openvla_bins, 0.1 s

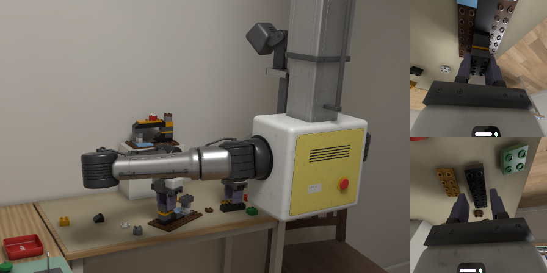R 104 228 1937, -5 97 24, 48 23 -84, 43. L -131 231 1766, -5 97 24, 81 18 -55, 30. Base. Camera 734, 5 -97 -24

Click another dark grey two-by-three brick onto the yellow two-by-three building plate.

128 129 128 128 128 128 117 128 130 128 128 128 128 0 128 128 128
